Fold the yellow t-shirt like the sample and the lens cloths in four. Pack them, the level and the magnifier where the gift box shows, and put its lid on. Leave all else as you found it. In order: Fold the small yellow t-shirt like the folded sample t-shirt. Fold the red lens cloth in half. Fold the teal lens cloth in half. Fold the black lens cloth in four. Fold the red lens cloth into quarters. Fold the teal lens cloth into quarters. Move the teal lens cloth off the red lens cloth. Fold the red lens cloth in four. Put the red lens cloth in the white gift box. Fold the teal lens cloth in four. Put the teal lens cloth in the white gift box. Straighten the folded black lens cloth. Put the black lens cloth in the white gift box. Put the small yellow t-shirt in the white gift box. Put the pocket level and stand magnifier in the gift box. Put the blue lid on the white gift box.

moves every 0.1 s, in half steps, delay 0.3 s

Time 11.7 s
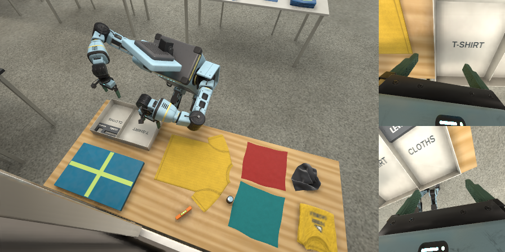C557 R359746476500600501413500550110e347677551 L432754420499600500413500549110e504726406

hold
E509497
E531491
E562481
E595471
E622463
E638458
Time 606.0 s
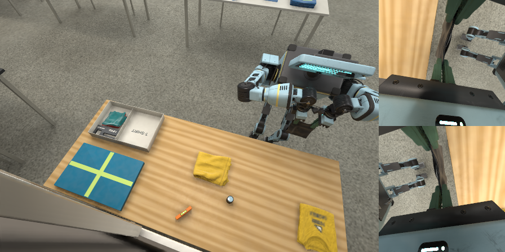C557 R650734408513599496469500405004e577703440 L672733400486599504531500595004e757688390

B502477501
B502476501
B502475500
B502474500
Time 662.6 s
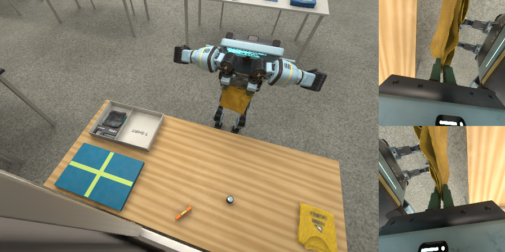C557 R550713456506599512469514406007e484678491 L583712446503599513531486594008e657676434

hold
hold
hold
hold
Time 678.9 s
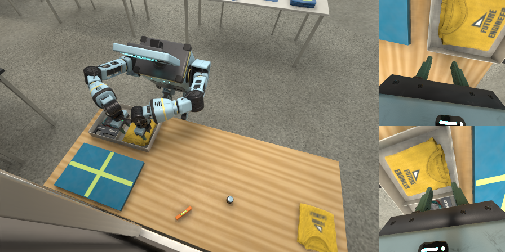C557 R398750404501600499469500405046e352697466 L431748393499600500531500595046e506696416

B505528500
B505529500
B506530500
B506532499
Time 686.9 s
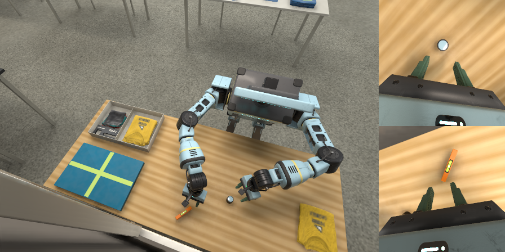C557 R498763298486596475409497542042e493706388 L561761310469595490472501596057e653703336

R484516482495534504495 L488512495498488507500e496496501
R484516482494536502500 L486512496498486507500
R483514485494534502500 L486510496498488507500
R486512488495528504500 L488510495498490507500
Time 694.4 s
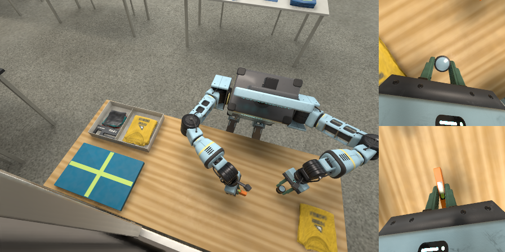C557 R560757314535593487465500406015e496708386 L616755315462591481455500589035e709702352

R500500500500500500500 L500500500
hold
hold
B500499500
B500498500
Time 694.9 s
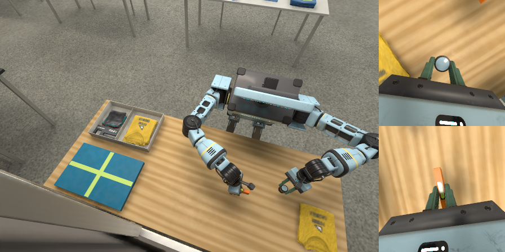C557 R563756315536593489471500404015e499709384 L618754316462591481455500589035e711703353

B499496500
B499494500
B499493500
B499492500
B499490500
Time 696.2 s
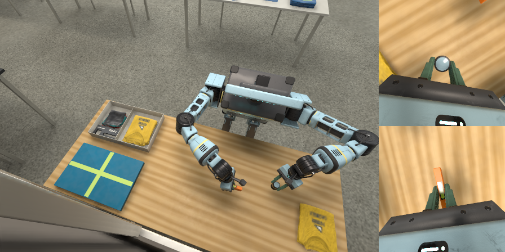C557 R553756320536593489471500404015e489709389 L608755320462591481455500589035e701703358

B497477500
B497476500
B497475500
B497473500
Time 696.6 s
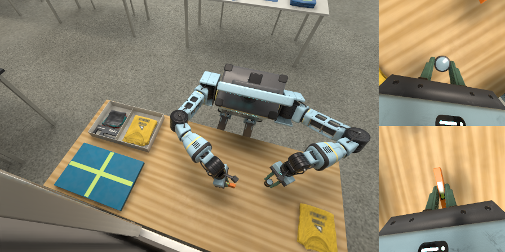C557 R543756324536593489471500404015e478709394 L599754325462591481455500589035e690703363

B497472500
B496471500
B496470499
B496469499
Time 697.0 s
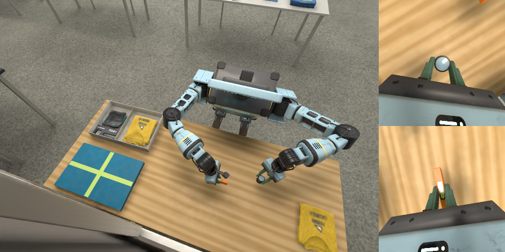C557 R534756328536593489471500404015e470709398 L590755329462591481455500589035e683703367

B496467500
B496466500
B495466500
B495465500
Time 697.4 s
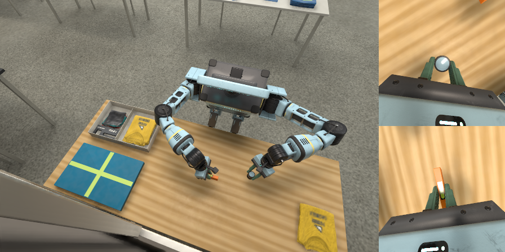C557 R522756334536593489470500404015e458709404 L578755335462591481455500589035e670703372

B496464500
B496463499
B495463499
B495463500
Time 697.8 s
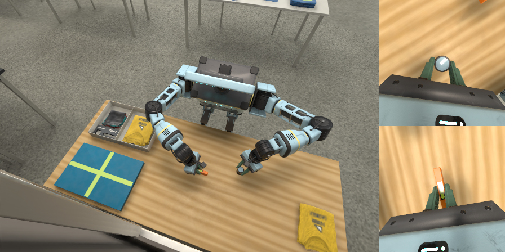C557 R508756341536593489470500404015e444709410 L564755341462591481455500589035e657703379

R501498502 B495462500
B495461500
B495460500
B495460500
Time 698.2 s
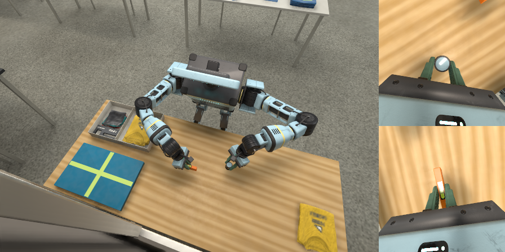C557 R493756348536593489470500405015e429709418 L549754348462591481455500590035e642703386

B495460499
B495460499
B495459500
B495459500
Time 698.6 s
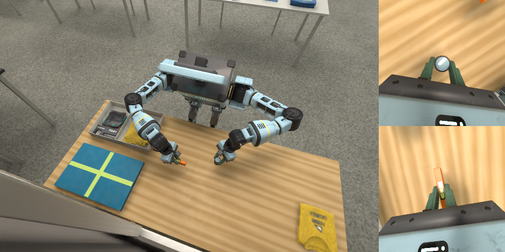C557 R475756357536593489470500405015e409709427 L531754357462591481455500590035e622703395

B494460500
B494459500
B495459500
B495459499
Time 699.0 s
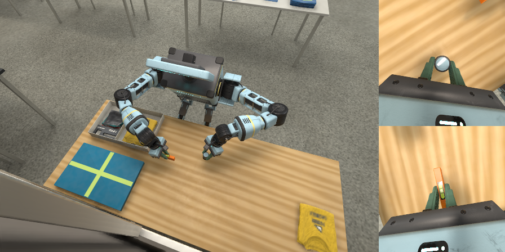C557 R458756364536593489470500405015e393709435 L514755365462591481456500590035e605703403

B495460499
B495460500
B495460500
B495461500
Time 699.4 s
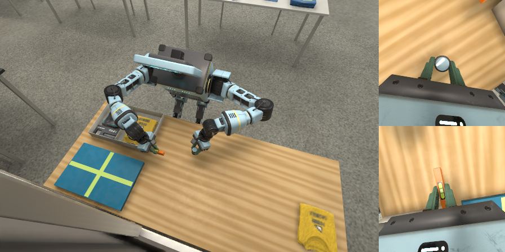C557 R444756371536593489470500405015e380709441 L500755372462591481456500590035e593703409

B495461499
B495461499
B495462500
B495463500
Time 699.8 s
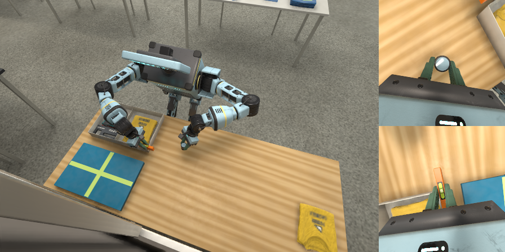C557 R428756379536593489470500405015e365709449 L484754379462591481456500590035e577703416

B495463500
B495464500
B496465500
B496465499
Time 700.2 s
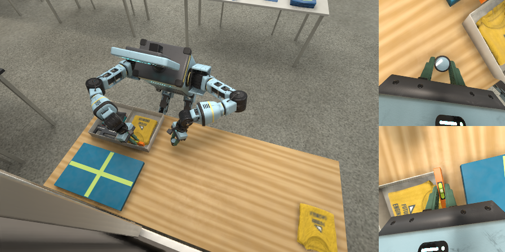C557 R413756387536593489470500405015e349709456 L468754387462591482456500590035e562703424

B496466499
B496467500
B496469500
B496470500
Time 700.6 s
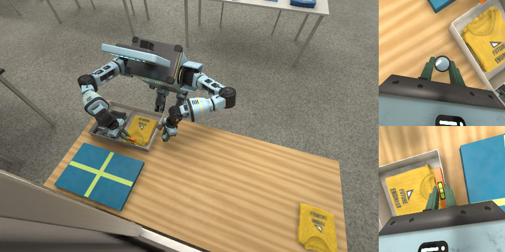C557 R398756393536593489470500405015e335709463 L454755393462591482456500590035e547703430

B496470500
B496471500
B496473499
B497474499
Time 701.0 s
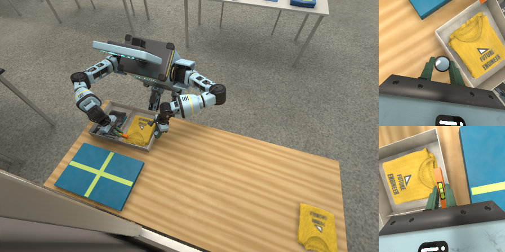C557 R386756400536593489470500405015e322709470 L441755399462591482456500590035e534703436

B497475500
B497476500
B497478500
B497479500
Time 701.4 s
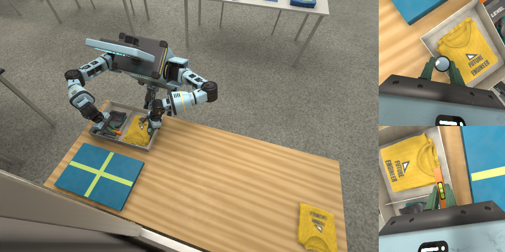C557 R374756405536593489470500405015e311709475 L430754405462591482456500590035e523703442

B498481500
B498482500
B498484500
B498485500
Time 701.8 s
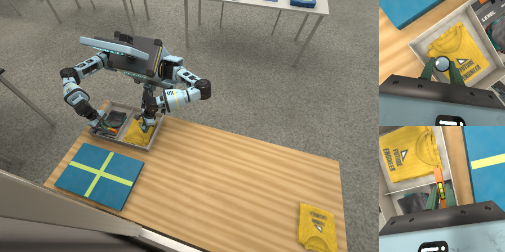C557 R364756410536593489470500405015e300709481 L420755410462591482456500590035e512703447

B498486500
B498487500
B499489500
B499491500
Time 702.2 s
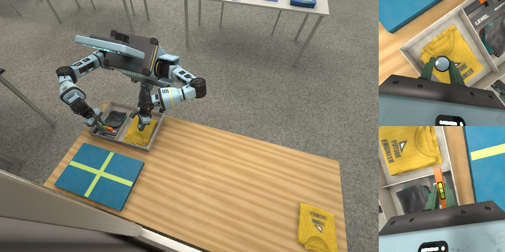C557 R359756413536593489470500405015e295709483 L414754413462591482456500590035e508703449

B499493500
B499495500
B499496500
B500497500
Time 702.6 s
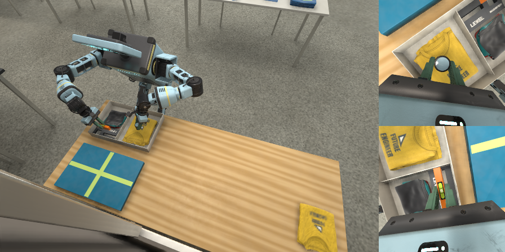C557 R354756415536593489470500405015e291709485 L410754415462591482456500590035e503703451

hold
hold
hold
hold
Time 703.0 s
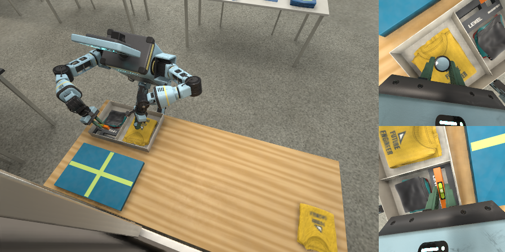C557 R352756416536593489470500405015e289709486 L408754416462591482456500590035e501703452

hold
hold
R503508497
R507518496
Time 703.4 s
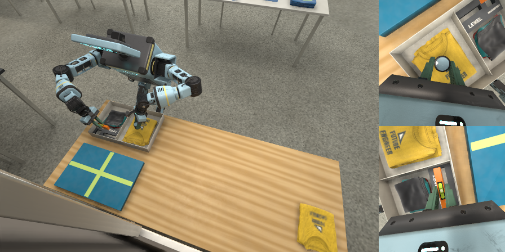C557 R352756416536593489470500405015e289709486 L408754416462591482456500590035e501703452

R510530492500498500500
R511538490
R511542490498498501500
R510542492
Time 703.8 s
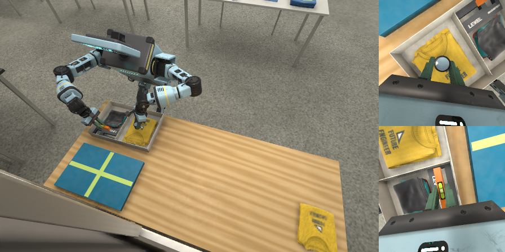C557 R353759415536593489470500405015e290710485 L408754416462591482456500590035e501703452

R506542494
R503542497e503516497
R502536499
R503524501
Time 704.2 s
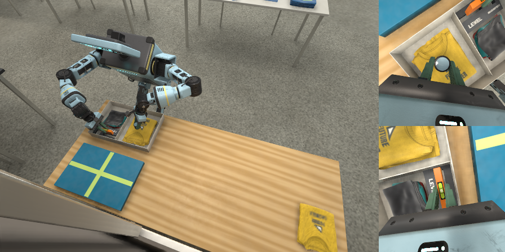C557 R356768413536593489471500404015e292715483 L408755416462591482456500590035e501703452

R501512502
R500504500
hold
hold
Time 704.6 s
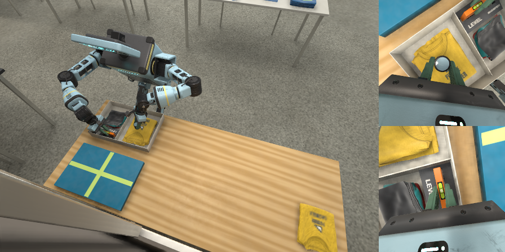C557 R356775413536593489471500404015e292718483 L408755416462591482456500590035e501703452

R501500497500498500500
R503504497
hold
R502502499
R500504500
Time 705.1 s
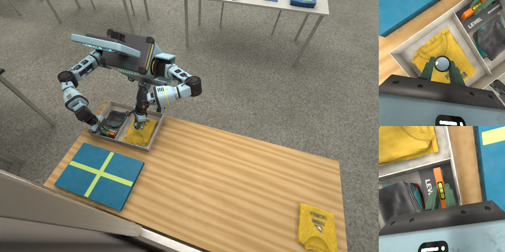C557 R356776413536593489472500404015e293719482 L408755416462591482456500590035e501703452

R500506500
R500508500
R500508500
hold
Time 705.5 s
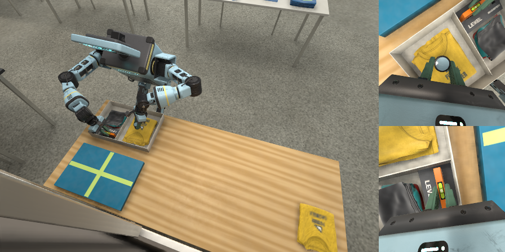C557 R357776413536593489472500404015e293719482 L408754416462591482456500590035e501703452

hold
hold
R498504501
R498508501
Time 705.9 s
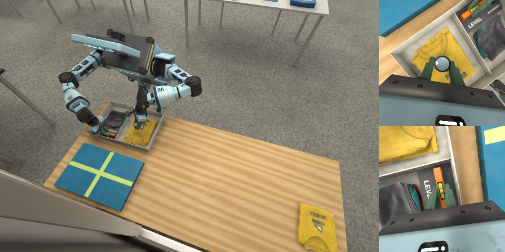C557 R357778412536593489472500404015e293720482 L408755416462591482456500590035e501703452

R500508500
R500506500
R500504500
hold
hold
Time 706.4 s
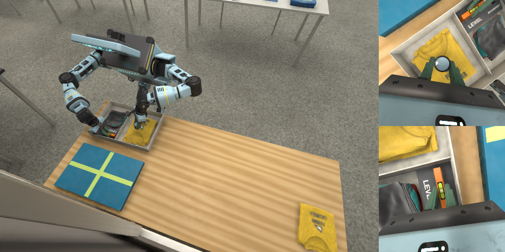C557 R356779412536593489472500404015e293721482 L408755416462591482456500590035e501703452

R500500500500500500514
R500500500500500500507
hold
hold
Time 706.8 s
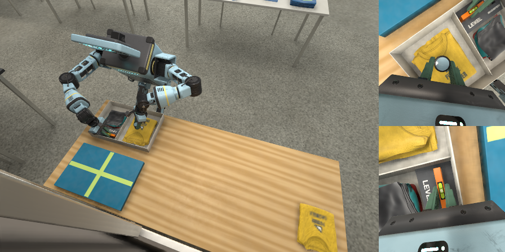C557 R356780412536593489472500404015e293721482 L408755416462591482456500590035e501703452

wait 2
R500498500
R500492500
R498484501
R495472504
R491462505500500500504
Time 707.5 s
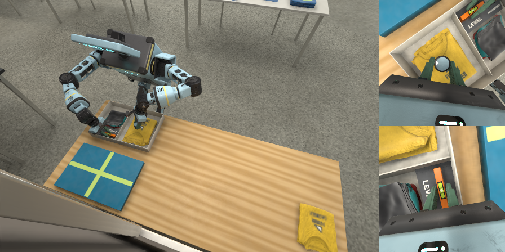C557 R356779412536593489472500404022e293721482 L408755416462591482456500590035e501703452

R487454504e490470508
R481448506
R470444510
R464446512
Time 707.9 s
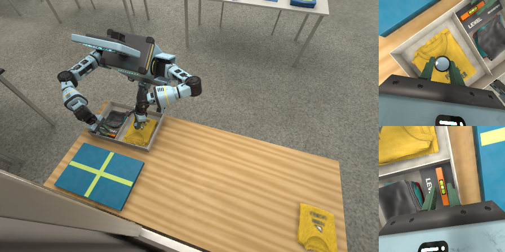C557 R355771413536593489472500404026e291716483 L408755416462591482456500590035e501703452

R475468508
R492490503502500499503
hold
R500500500500500500495
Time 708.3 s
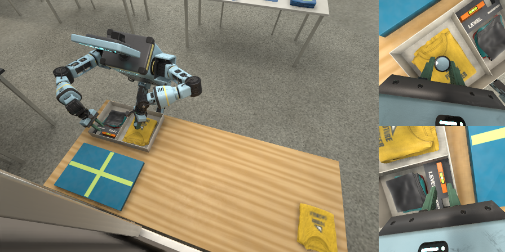C557 R348761415536593489472499404026e288712486 L408754416462591482456500590035e501703452

R498500501
hold
hold
hold
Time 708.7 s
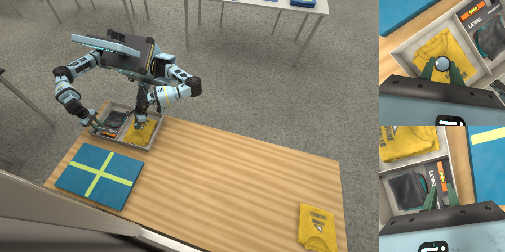C557 R348761415536593490472500404024e287712487 L408755416462591482456500590035e501703452

R483496506501500504504 L484500501
R464490512502500506512 L463502502
R441484518503500508500e472478524 L439502501
R428482524502502512508 L425502502500498500500
R422480526502502514500 L419504504
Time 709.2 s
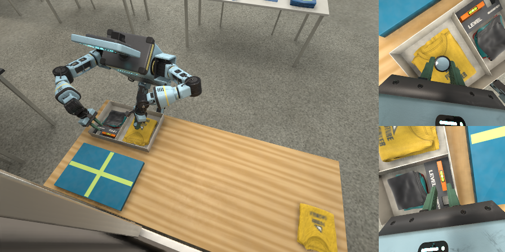C557 R347760416535593490472500404025e286712487 L407755416462591482456500590035e500703452

R422480526504500513508 L419504504e427482469
R422480524504500511500 L419504504e426482474
R422482526504502511510 L419504504e425488476
R424488525504502511500 L418506506e424492479
